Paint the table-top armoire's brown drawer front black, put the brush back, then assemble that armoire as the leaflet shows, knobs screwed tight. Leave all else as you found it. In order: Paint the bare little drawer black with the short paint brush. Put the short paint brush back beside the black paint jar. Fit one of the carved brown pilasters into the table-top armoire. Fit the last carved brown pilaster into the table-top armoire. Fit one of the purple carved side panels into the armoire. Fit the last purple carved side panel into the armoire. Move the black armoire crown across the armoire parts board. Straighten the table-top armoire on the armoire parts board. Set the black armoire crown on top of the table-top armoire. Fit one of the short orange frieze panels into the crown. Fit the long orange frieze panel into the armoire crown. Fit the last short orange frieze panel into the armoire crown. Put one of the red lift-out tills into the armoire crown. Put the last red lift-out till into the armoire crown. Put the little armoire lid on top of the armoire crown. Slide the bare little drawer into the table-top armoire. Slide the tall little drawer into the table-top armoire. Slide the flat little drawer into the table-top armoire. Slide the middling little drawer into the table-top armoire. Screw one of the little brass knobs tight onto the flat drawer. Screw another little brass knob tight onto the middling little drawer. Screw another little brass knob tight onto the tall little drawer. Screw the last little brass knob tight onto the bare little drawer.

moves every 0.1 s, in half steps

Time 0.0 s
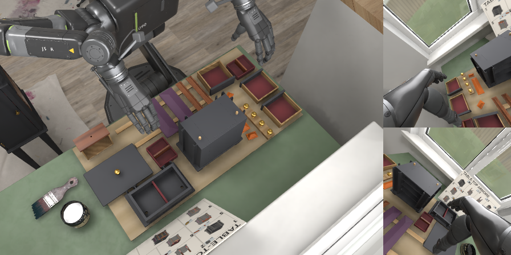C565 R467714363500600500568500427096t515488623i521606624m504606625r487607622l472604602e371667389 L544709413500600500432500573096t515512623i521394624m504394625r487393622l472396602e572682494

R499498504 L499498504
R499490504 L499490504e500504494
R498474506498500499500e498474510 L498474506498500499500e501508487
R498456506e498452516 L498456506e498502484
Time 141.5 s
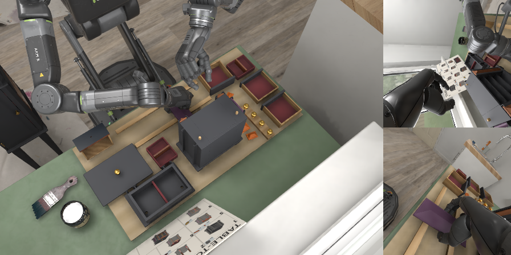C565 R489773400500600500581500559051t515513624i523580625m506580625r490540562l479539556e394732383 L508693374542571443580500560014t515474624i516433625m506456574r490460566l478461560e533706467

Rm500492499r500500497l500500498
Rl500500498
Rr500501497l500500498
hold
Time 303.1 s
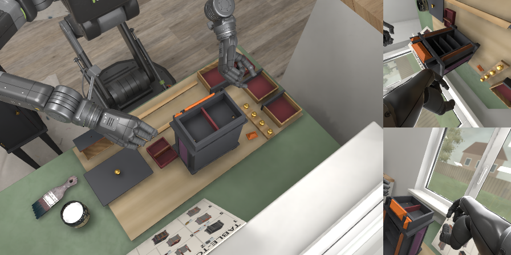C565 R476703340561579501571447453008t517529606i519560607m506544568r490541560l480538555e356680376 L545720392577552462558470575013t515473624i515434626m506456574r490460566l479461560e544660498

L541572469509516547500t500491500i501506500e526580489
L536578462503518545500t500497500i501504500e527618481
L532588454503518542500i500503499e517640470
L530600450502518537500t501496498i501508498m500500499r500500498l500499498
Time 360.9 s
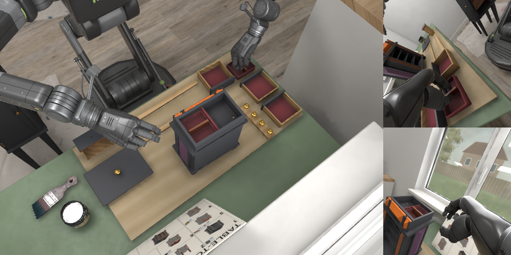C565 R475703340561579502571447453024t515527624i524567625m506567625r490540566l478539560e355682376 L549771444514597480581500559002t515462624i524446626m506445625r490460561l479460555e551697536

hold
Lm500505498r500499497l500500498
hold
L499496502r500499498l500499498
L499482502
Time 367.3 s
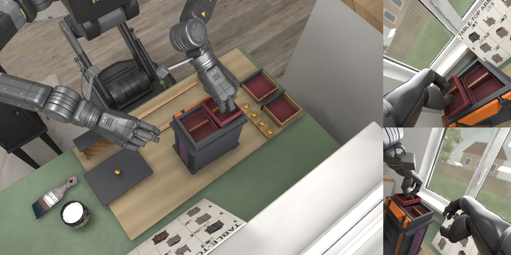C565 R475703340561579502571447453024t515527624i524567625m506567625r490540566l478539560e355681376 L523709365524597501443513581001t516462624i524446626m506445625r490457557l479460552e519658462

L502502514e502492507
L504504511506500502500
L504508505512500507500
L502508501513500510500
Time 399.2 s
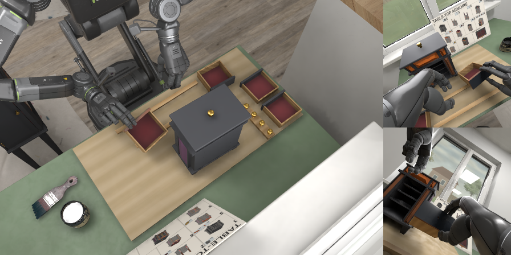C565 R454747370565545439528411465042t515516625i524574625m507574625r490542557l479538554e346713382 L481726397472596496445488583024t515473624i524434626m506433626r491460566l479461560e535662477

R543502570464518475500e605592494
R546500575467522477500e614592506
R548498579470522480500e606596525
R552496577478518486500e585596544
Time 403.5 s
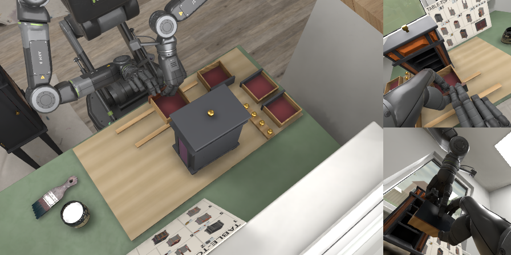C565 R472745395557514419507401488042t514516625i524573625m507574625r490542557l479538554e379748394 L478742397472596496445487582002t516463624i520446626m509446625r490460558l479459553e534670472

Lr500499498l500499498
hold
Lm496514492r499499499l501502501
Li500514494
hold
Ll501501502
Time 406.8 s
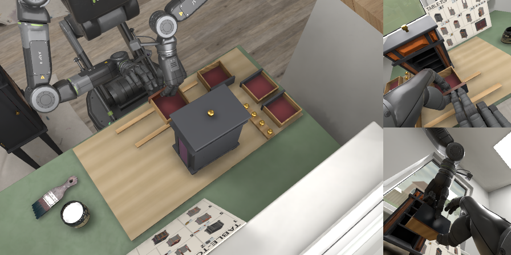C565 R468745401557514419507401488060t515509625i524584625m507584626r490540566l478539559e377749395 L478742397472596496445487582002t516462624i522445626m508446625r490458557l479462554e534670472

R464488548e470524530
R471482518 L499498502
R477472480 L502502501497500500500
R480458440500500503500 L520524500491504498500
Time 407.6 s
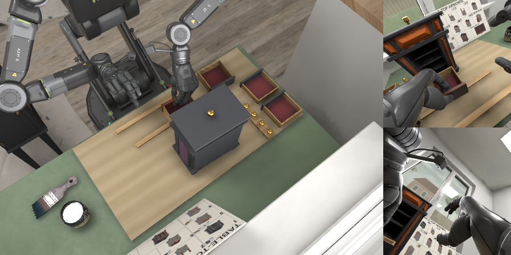C565 R458729380556521420514402483060t515509625i524584625m507584626r490540566l478539559e360735388 L490756395477596482454506588002t516462624i522445626m508446625r490458557l479462554e541680478

R484442392514498518500e439408471 L529528495486508489500
R490444390519498522500e443404477 L515510496492504494500
R497446388524496528500
R508454390529492535500
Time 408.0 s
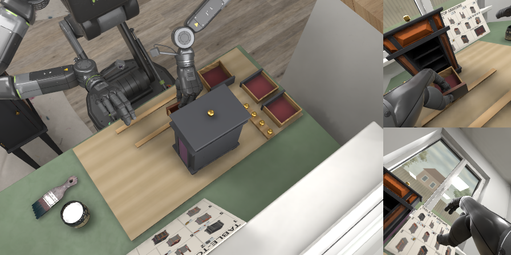C565 R457719356552543426531410470060t515509625i524584625m507584626r490540566l478539559e348716383 L493758394480595478456512589002t516462624i522445626m508446625r490458557l479462554e543685480

R515462401535490539500
R525472421538486539500 L500498503
R533482440539482535500
R540490460541478529500
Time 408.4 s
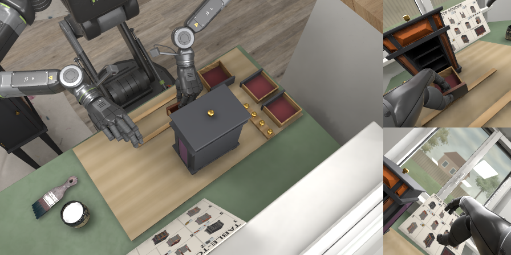C565 R462715341544573448556432452060t515509625i524584625m507584626r490540566l478539559e347702380 L493758394480595478456512589002t516462624i522445626m508446625r490458557l479462554e543685480

R545494477542472521500e536444479
R546492489540468513500
R544486498538466499500
R539478505534468488500
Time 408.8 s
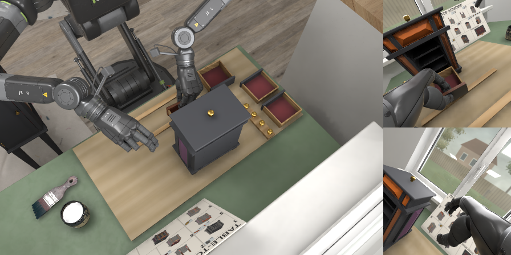C565 R471714340548586481570449450060t515509625i524584625m507584626r490540566l478539559e353692376 L493758394480595478456512589002t516462624i522445626m508446625r490458557l479462554e543685480

R529462505529470482500
R520446500523476480500
R513446500515486484500
R507456500507492490500
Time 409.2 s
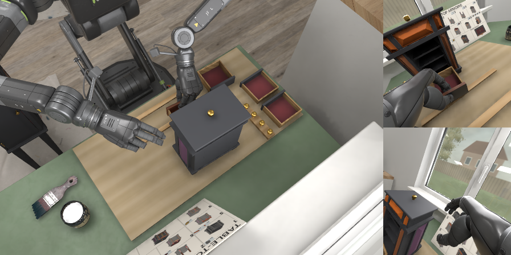C565 R475704340560580501571447453060t515509625i524584625m507584626r490540566l478539559e355689375 L493758394480595478456512589002t516462624i522445626m508446625r490458557l479462554e543685480

R503476502
hold
hold
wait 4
R501498506
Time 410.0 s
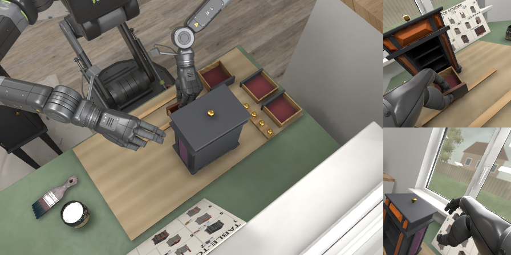C565 R475703340560580502571447454060t515509625i524584625m507584626r490540566l478539559e356689375 L493758394480595478456512589002t516462624i522445626m508446625r490458557l479462554e543685480

hold
hold
L502498501
L504498495498498499500
L508500489497498498500
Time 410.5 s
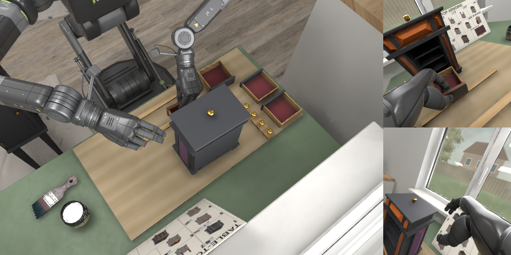C565 R475703340560580502571447454060t515509625i524584625m507584626r490540566l478539559e356689375 L493758394480595477456512589002t516462624i522445626m508446625r490458557l479462554e543685480

L512500484496498499500
L514500485
L512500494498500499500e498496499
L510502503
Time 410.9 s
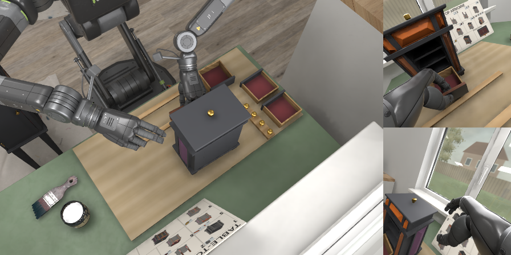C565 R475703340560580502571447453060t515509625i524584625m507584626r490540566l478539559e356688375 L496759391481595476455514588002t516462624i522445626m508446625r490458557l479462554e542686479

L508498503500500500500
L507498498502498501500
L506494492502498501500
L504494491503498502500
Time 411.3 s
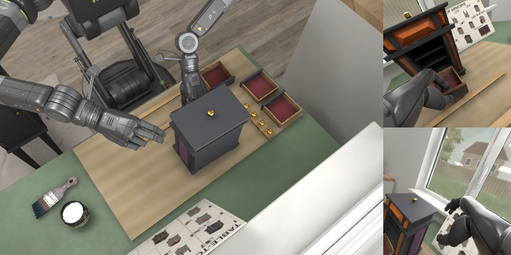C565 R475703340560580502571447454060t515509625i524584625m507584626r490540566l478539559e356688375 L497759390481595476455513588002t516462624i522445626m508446625r490458557l479462554e542685479

L504494488503496502500
L506494482502494501500
L510494477500494500500
L512496474500494500500
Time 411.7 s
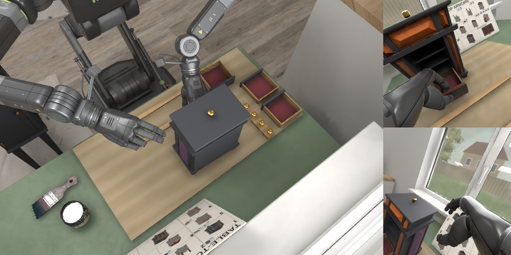C565 R475703340560580502571447453060t515509625i524584625m507584626r490540566l478539559e356688375 L498759386481596478451511587002t516462624i522445626m508446625r490458557l479462554e540684476

L515496476e491496486
L514496481e493494490
L510496490
hold
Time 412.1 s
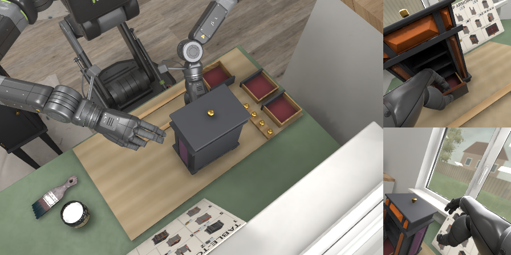C565 R475703340560580502571447454060t515509625i524584625m507584626r490540566l478539559e356688375 L501758381481596477450510586002t516462624i522445626m508446625r490458557l479462554e539684474

L500498503
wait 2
Lt501484494i499508497m498507496l500501500
Lt500501500i500501500m500501500l500500501
Li500499500m500499500l500499500
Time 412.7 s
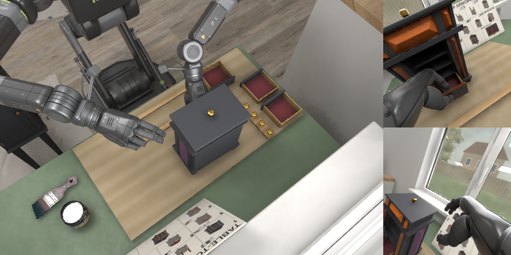C565 R475703340560580502571447454060t515509625i524584625m507584626r490540566l478539559e356688375 L501758381481596477450511586005t516464625i522444627m508445625r490458557l479462555e539684474

Lt500502500i500499500m500499500l500499500
Lt500501500i499498500m500498500
Lt500502500i499497500m501497500
Lt500507499i500492499m500492499r500501502l501500502
Li502492500m499492500r501503503l501499503
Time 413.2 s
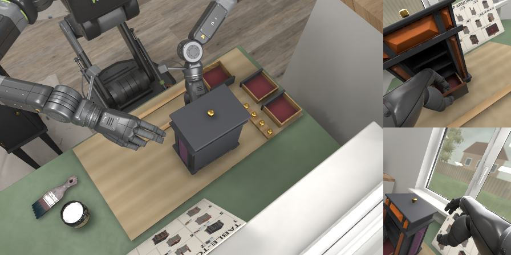C565 R475703340560580502571447453060t515509625i524584625m507584626r490540566l478539559e356688375 L501758381481596477450511586011t516467625i521441626m509441625r490458557l478461554e539684474

Lt500504500i502494499r500501506l501500503
Li501498499l500499503
Li501500499m499500500r500500503l500500502
Lr500500502l500500502
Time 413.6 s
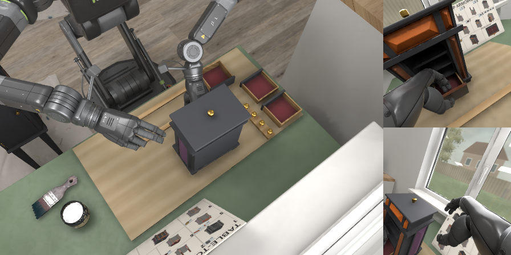C565 R475703340560580502571447454060t515509625i524584625m507584626r490540566l478539559e356688375 L501758381481596477450511586021t516471625i523435625m507435625r490460563l478461559e539684474

Lt499499500r500500502
Lr500500502
L499484504r500500502
L499460504
L497450510498500499500
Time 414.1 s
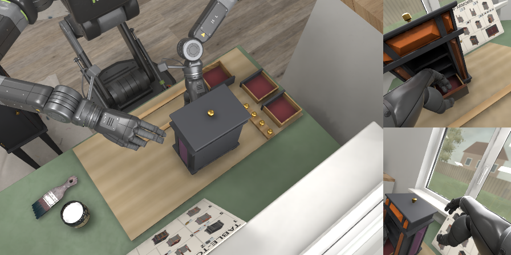C565 R475703340560580502571447454060t515509625i524584625m507584626r490540566l478539559e356688375 L501755382481596477450511586020t515471624i523435625m507436625r490460566l478461560e539682475

L494460518496496495500
L488484529492492487500e500494503
L483504535484484475500e494510488
L478518536474480465500e484534468
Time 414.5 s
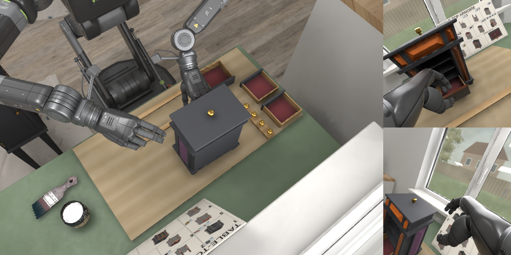C565 R475702340560580502571447454060t515509625i524584625m507584626r490540566l478539559e356688375 L499751386492595471446521582020t515471624i524435625m507436625r490460566l478461560e539680475

L473526529467480457500e470552447
L473530522464482455500e455562433
L472536517462488451500e450586437
L479544512462492454500e454612458
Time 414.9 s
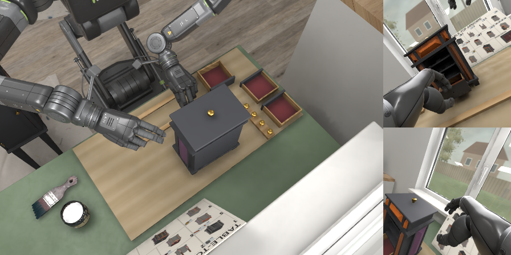C565 R475703340560580502571447453060t515509625i524584625m507584626r490540566l478539559e356688375 L495757390525582449450556566020t515471624i524435625m507436625r490460566l478461560e532693464

L486550509467496457500e462620481
L495548504474500468500e473602499
L508538493484502481500e487572510
L518522479493500490500e498546516
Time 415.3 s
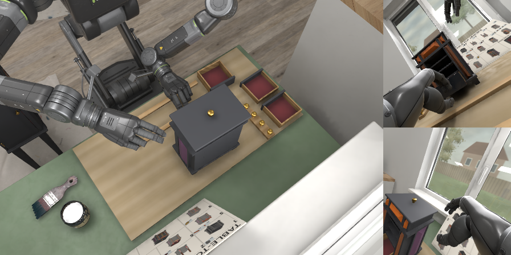C565 R475703340560580502571447454060t515509625i524584625m507584626r490540566l478539559e356688375 L495765389542563435464577552020t515471624i524435625m507436625r490460566l478461560e526713463

L527508468e505530516
L530500460498500499500e505522516
L533498457e504514511
L530498460e502506504
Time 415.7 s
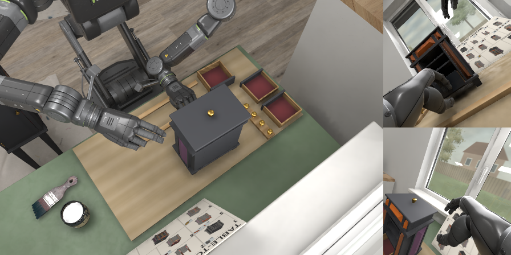C565 R475703340560580502571447454060t515509625i524584625m507584626r490540566l478539559e356688375 L500766381544562435466579551020t515471624i524435625m507436625r490460566l478461560e527718466

L522498471e500506503
L512498484e500506503
L506498495e500504503
L502498501
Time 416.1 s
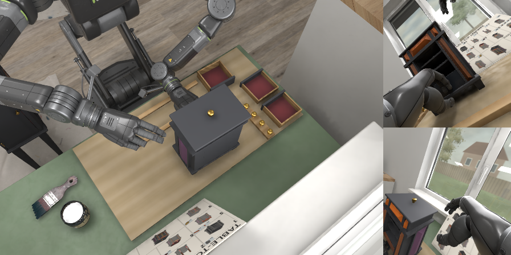C565 R475703340560580502571447454060t515509625i524584625m507584626r490540566l478539559e356688375 L503767377544562435466579551019t515471624i524435625m507437625r490460566l478461560e527719466

Lm499498501
hold
L499498504
L494494515
L486490525m500498501
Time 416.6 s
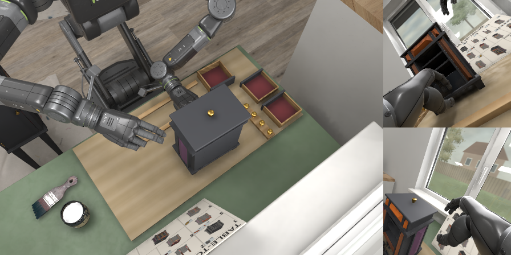C565 R475703340560580502571447453060t515509625i524584625m507584626r490540566l478539559e356688375 L503766378544562434466579551020t515471624i524435625m506435626r490460566l478461560e527719467

L483490525m501500500
L487492520
hold
hold
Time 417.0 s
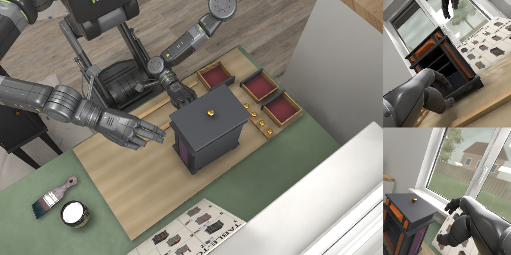C565 R475703340560580502571447454060t515509625i524584625m507584626r490540566l478539559e356688375 L500765381544562435466579551020t515471624i524435625m507435626r490460566l478461560e528720468

L500498503
hold
hold
L501472518505498504500e514478505
L503446535514498508500e529456515
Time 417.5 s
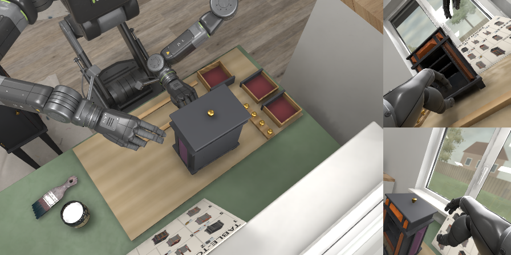C565 R475703340560580502571447454060t515509625i524584625m507584626r490540566l478539559e356688375 L500762383543564436464577553020t515471624i524435625m507435626r490460566l478461560e529718468

L511426546525496517500e543438525
L521420548536494525500e551426536
L535416544543496530500
L547416538541502531500
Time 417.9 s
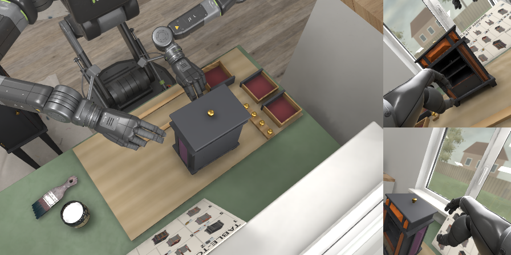C565 R475703340560580502571447454060t515509625i524584625m507584626r490540566l478539559e356688375 L506747393531585457451553569020t515471624i524435625m507435626r490460566l478461560e539704476

L559420535531512531500
L571420531517522530500e554432618
L583422526502528527500e544448631
L588420519490532523500e533466638
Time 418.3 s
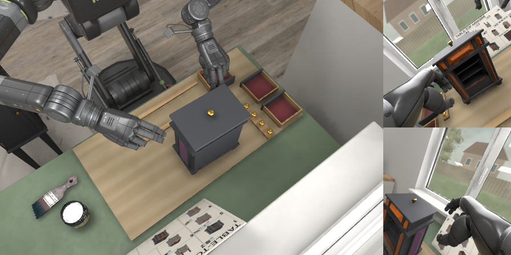C565 R475703340560580502571447454060t515509625i524584625m507584626r490540566l478539559e356688375 L520731399507593463455536582020t515471624i524435625m507435626r490460566l478461560e550690498

R500498503 L593424513480534520500e519482624
L592426507474534515500e509484607
L589432505474530511500
L582436502477524508500
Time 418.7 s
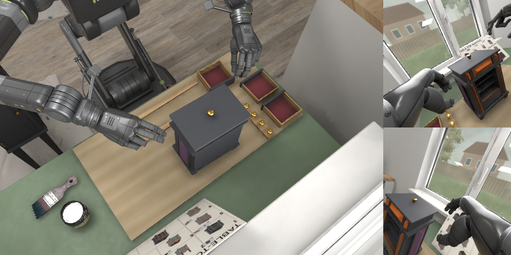C565 R476703340560580502571447454060t515509625i524584625m507584626r490540566l478539559e356689375 L538716399488585449470546584020t515471624i524435625m507435626r490460566l478461560e553686520

L574438498480518507500
L572440497484512505500e498486513
L560450497490506503500e500502500
L541466499496504502500
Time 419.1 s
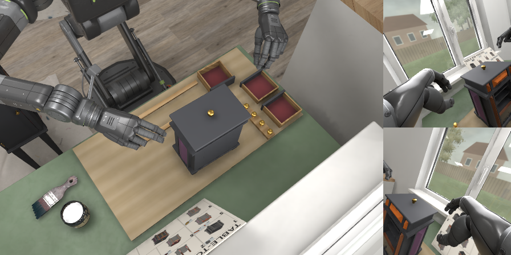C565 R476703340560580501571447454060t515509625i524584625m507584626r490540566l478539559e356688375 L551704398481579442475553581020t515471624i524435625m507435626r490460566l478461560e553683524

L520480500
hold
hold
L496498502498500499500
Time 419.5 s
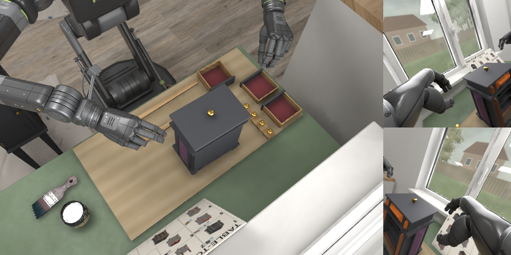C565 R476703340560580502571447454060t515509625i524584625m507584626r490540566l478539559e356688375 L553703398480579442475553581020t515471624i524435625m507435626r490460566l478461560e553684523

hold
B501501500
B507509500
B515521500
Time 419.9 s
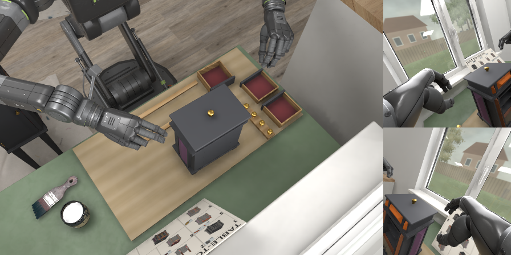C565 R477702340561579501571447453060t515509625i524584625m507584626r490540566l478539559e358688375 L554702398481579442476554581020t515471624i524435625m507435626r490460566l478461560e554684523

B521531501
B523532501
R509498504500500500500 B518525501
hold
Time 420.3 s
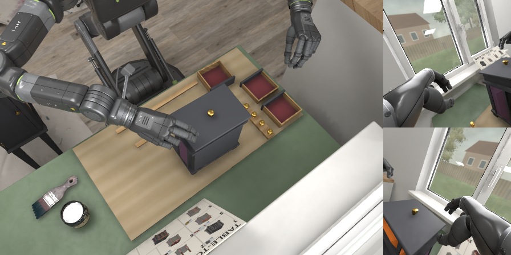C565 R497703341560580502572448454060t515509625i524584625m507584626r490540566l478539559e374688375 L574704399480579442474553581020t515471624i524435625m507435626r490460566l478461560e570684524

R478496499
hold
L490494500
hold
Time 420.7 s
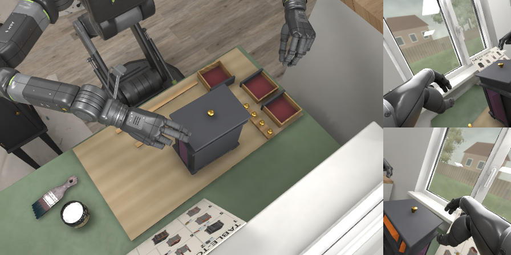C565 R491702341561579502571446453060t515509625i524584625m507584626r490540566l478539559e373688376 L569702398481579442475554581020t515471624i524435625m507435626r490460566l478461560e570683524

hold
hold
hold
hold
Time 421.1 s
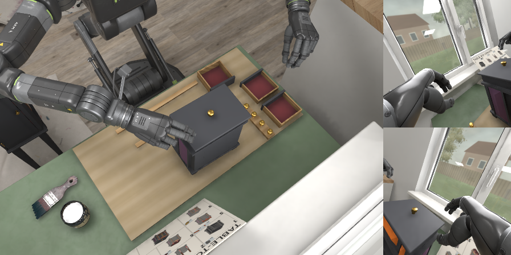C565 R494703341561580502571447454060t515509625i524584625m507584626r490540566l478539559e374688375 L571703398481579442475553581020t515471624i524435625m507435626r490460566l478461560e570684524

hold
hold
L490504503504502491500t500502500i500498501m500498500
L478510506510506480500
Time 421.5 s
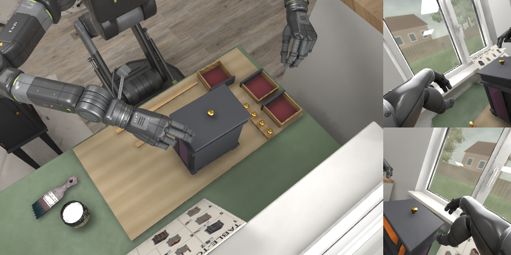C565 R494703341561580502571447454060t515509625i524584625m507584626r490540566l478539559e373688376 L569704399484581444478553582022t515471625i524434626m507434626r490460566l478461560e570683524

L470514507518512466500i500499500
L467518507523516457500
L461522508525518451500
L457528510526520449500e496474479
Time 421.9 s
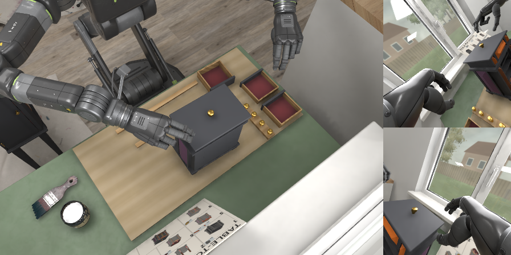C565 R493703341561579502571447454060t515509625i524584625m507584626r490540566l478539559e373688376 L563709401505591458503542591024t515473625i524434625m507433626r490460566l478461560e569679521

L455534513526524449500e496474479
L452540516524528453500e496478479
L449548521522534454500
L446550524521536456500
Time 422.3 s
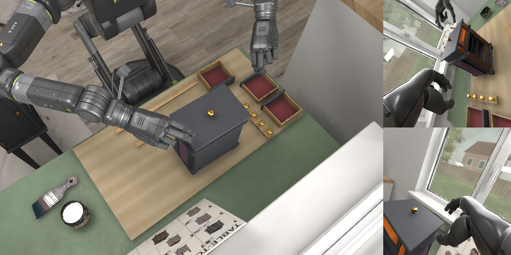C565 R493703341561579502571447454060t515509625i524584625m507584626r490540566l478539559e373688375 L554718405530590469535520592024t515473625i524434625m507433626r490460566l478461560e569675517

L444556528520540460500
L443560529521544463500
L447560530519550469500
L451558531518552473500
